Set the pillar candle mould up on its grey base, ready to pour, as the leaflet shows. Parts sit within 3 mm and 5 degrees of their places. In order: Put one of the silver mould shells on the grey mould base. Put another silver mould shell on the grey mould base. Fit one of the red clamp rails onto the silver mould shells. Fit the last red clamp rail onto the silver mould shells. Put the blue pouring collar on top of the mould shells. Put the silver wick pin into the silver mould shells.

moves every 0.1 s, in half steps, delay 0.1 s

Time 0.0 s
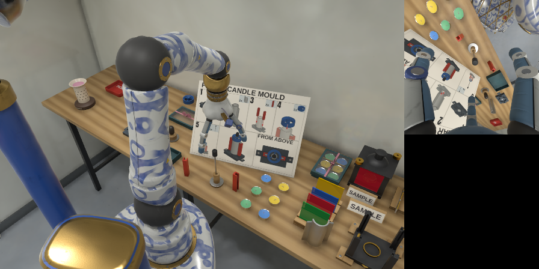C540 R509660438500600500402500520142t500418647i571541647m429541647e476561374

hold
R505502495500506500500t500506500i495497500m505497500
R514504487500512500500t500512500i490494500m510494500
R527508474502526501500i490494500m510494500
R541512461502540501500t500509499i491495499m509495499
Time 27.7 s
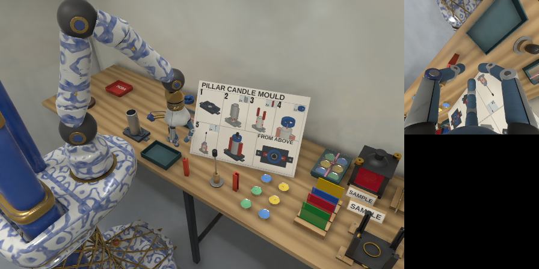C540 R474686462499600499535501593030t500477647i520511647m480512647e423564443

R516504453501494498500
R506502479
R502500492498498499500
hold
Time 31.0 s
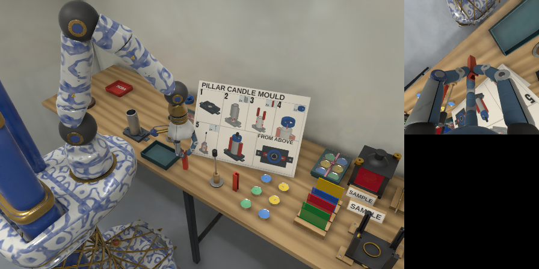C540 R478688450500600500528500596012t500488645i513505646m486506646e425564441

hold
R500484500
R499466502500498500500
R497446510500496500500
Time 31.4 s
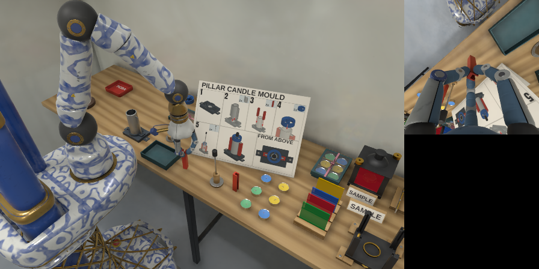C540 R478685450500600500528500596012t500488645i513505646m486506646e422563440

R494436521500490500500i483494491
R485448550500480500500
R476470574499470502500
R469482587499462502500
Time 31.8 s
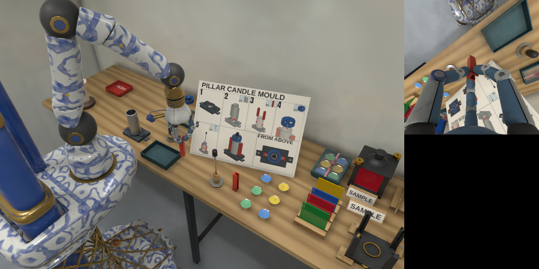C540 R475675458501600500518500598012t500488645i513505646m486506646e415562440

R465484586501460502500
R457484584502460501500
R454484583502460501500
R449484578501460502500
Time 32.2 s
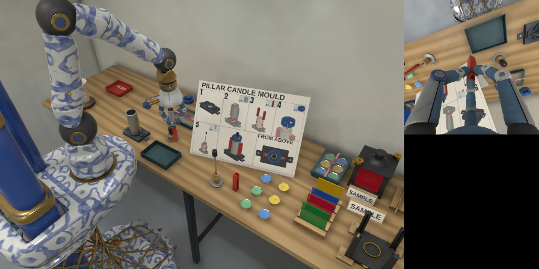C540 R466671478500600499485501599012t500488645i513505646m486506646e411561443

R443482574501460502500m516495492
R438480571501460502500
R433480567503460503500
R430482562503460503500
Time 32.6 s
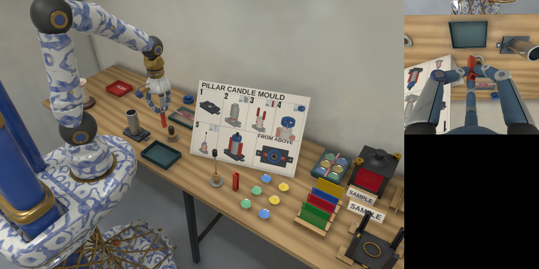C540 R455668491499600499460500592012t500488644i513505646m486506646e408561444

R427482557501460502500
R422478552501460502500
R421480548501460502500
R421490541503464503500
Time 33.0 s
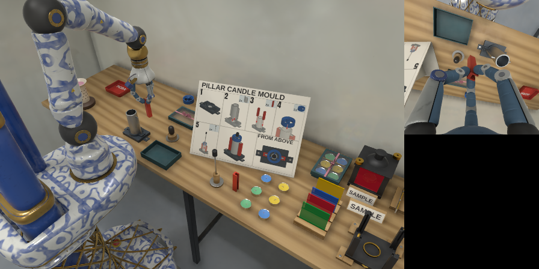C540 R437663505498600500432499574012t500488644i513505646m486506646e402561444

R431502534503470503500
R455516521502480501500i482495491
R481526510
R496520501
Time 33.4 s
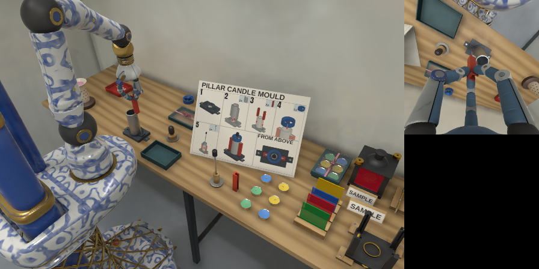C540 R427666510498600500422498562012t500488644i513506646m486506646e403561445

Rm517495491
R500500500
hold
hold
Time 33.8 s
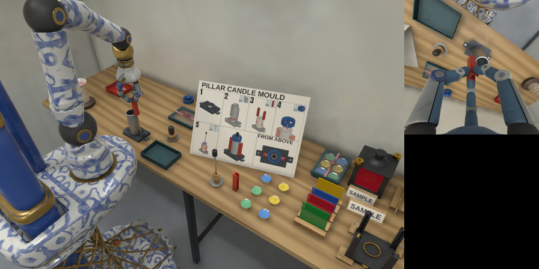C540 R427667510498600501422498563012t500488644i513506646m486506646e403561445

hold
R500508500501498502500
R502518501501496504500
R502524499
R502528499
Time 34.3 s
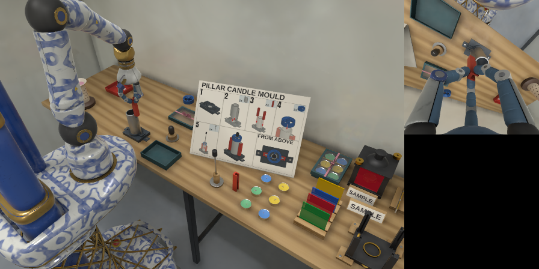C540 R427670510496600501421496561012t500488644i513506646m486506646e405561447

R500536500
R500542500
R500544500
R498544499502500501500e534508519
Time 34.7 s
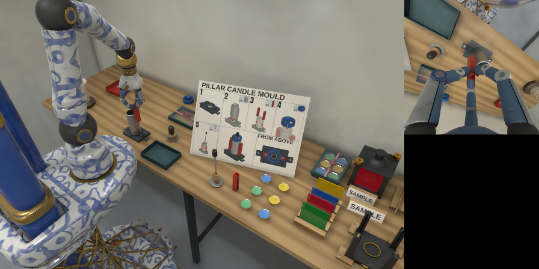C540 R427678510496600501421496561012t500488644i513506646m486506646e411562451

R498546499t500506497i482495490m517496491
R500546500
R500544500
R500538500
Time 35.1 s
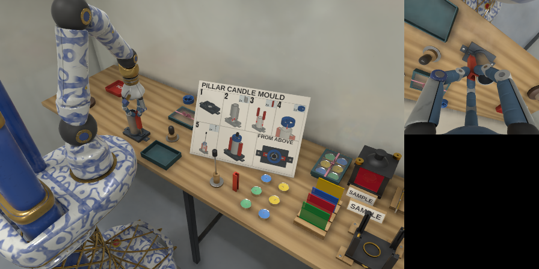C540 R427688510495600502421495561012t500488644i513506646m486507646e418565457

R500530500
R498522501m518495491
R500512500
R500504500
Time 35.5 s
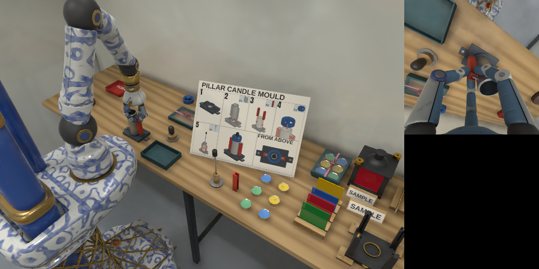C540 R426693510496600502421496561012t500488644i513506646m486507646e421566460

Rt500505498
Rm517496491
Rt500504498i486496493m513496494
R502500501t500501499i495499498m505499498
Rt500499500i501500500m499500500
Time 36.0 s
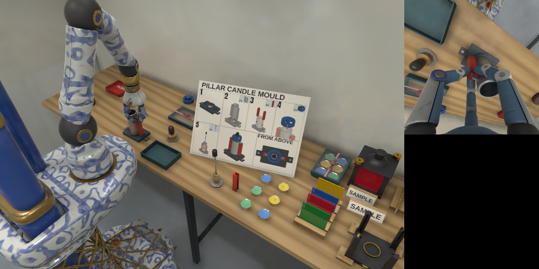C540 R426694510496600502421495561012t500488644i513506646m486507646e421566460

Rt500499500i501501500m499501500
Rt500498500i501501500m499501500
Rt500497500i501501500m498501500
Rt500496500i502502500m497502500
R500498500i502502500
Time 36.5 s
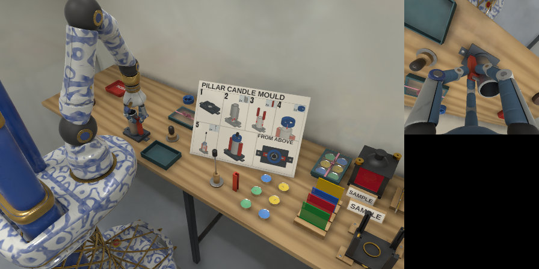C540 R427694510496600502421495561017t500485644i516507646m484508646e421566460

Rt500499500
Rt500498501i502502500m499501500
Rt500497501m499501500
R500490500t500496501
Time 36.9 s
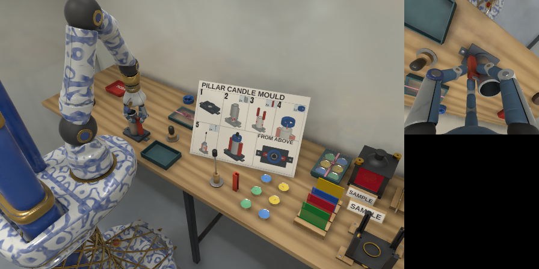C540 R427694510496600502421496561024t500482645i518510646m482509646e421566460

R500474500t500497501i501501500m500501500
R502452499t500498501
R505430497500502500500m500501501
R524428488499506502500
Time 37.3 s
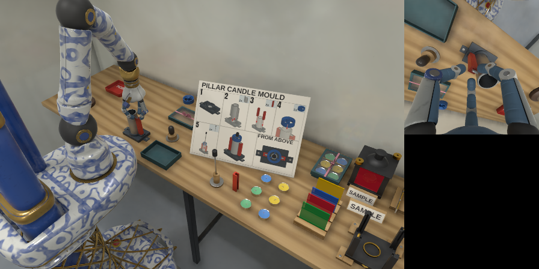C540 R427684510496600502421496562027t500478646i519510646m481510646e415563454

R556444475499514502500
R584466464501522504500
R600480458501526504500
R604488451499528502500
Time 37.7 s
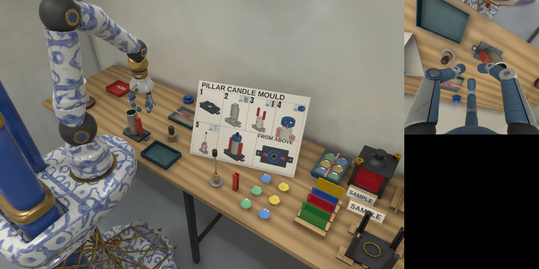C540 R442675503494600504431493572027t500478646i519510646m481511647e412562448

R605488445499528502500
R600488443499528502500
R598486441499528502500
R597486438499528504500
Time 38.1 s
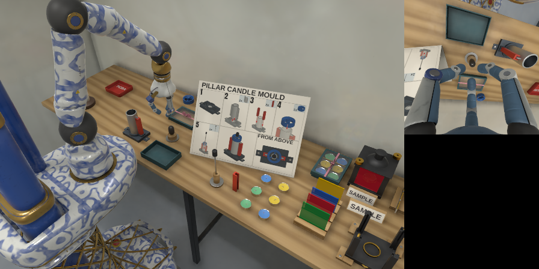C540 R464673491492600505448491585027t500478646i519510646m481511647e418563446

R595486436499528504500
R596484434499530502500
R592484431499530502500
R590486426499528504500
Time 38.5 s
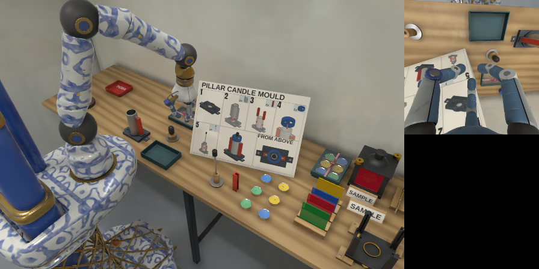C540 R484669477490599507467490594027t500478646i519510646m481511647e427565444

R586486423499528504500
R583488420497528503500
R579492417497528503500
R578496415499528504500
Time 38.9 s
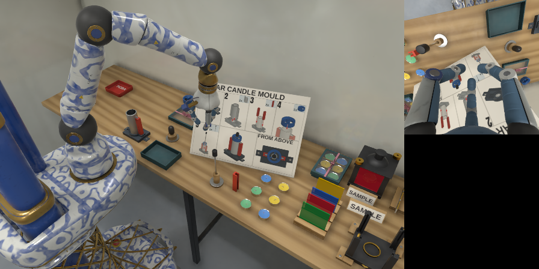C540 R501667460488599509487490599027t500478646i519510646m481511647e437569440

R573498411499528504500
R570496407499528504500
R568496406497528503500e551536464
R559514418497524503500e548538465
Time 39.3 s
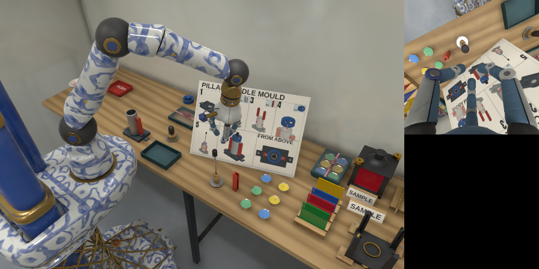C540 R516666441486598511508490599027t500478646i519510646m481511647e449576434

R543544437499518502500e546538475
R526570463500510500500e539534485
R510584484498504499500
R501578496
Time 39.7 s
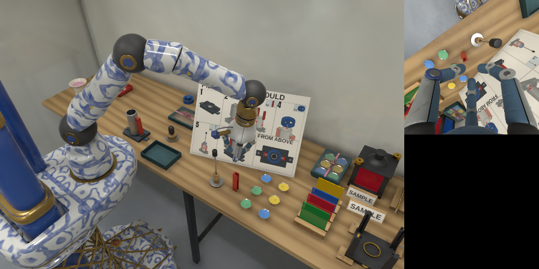C540 R523676432486598512517491598027t500478646i519510646m481511647e456582430

R499562502
R499536502
R498516499
hold
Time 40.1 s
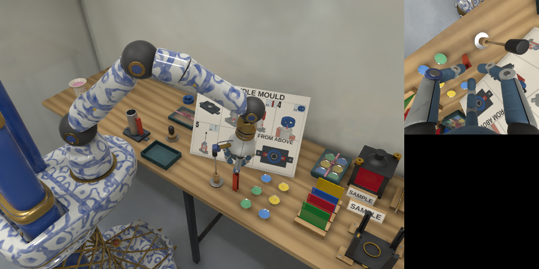C540 R523688432486598511517491598027t500478646i519510646m481511647e461587430

hold
hold
R500508500500502500500
R498520499501504498500
R498534499
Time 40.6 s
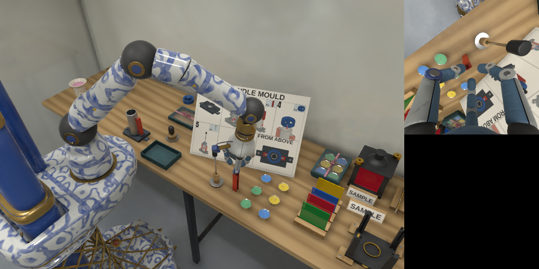C540 R523688432486598511517492598027t500478646i519510646m481511647e461587430

R499542498
R498538499498502499500
R498526499
R500514500
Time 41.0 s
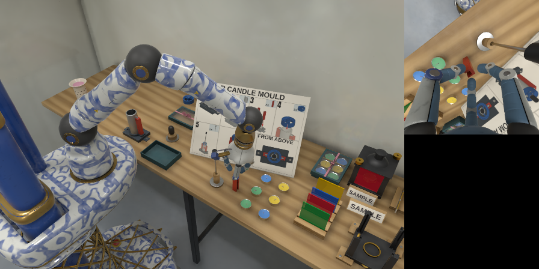C540 R522697431487599511519492598027t500478646i519510646m481511647e463590430

hold
hold
hold
Rt500502500i498499500m503498499
Rt500504500i496498500m505497499
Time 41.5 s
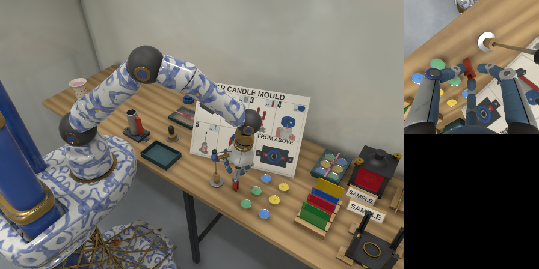C540 R522698431487599511519492598027t500479646i519510646m481511647e464590429

Rt500504500
Rt500504500i496498500m504498500
Rt500504500i496498500m504498500
Rt500499500i496498500m499500500
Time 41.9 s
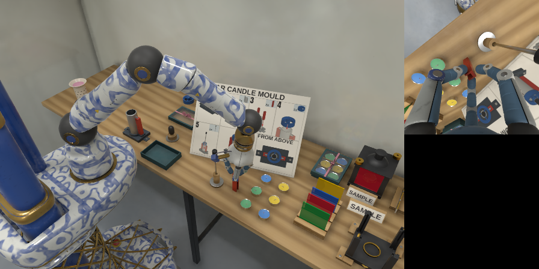C540 R522698431487599511519492598018t500482647i515508646m485509647e464590429

Rt500503499i497499499m504497498
Rt500508496i492496495m509493494
Rt500513494i487493492m515490491
Ri488493492m515490491
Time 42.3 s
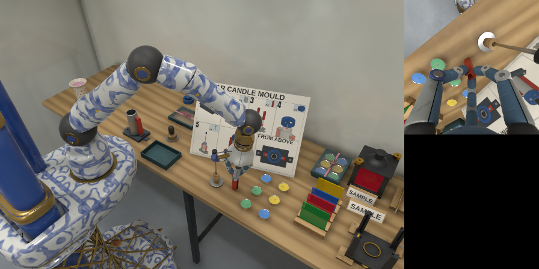C540 R522698431487599511519492598013t500484646i510506644m487508646e464590429

R500496500t500508497i494496497m509493495
R500480500t500508496i495497497
R500462500
R498452499
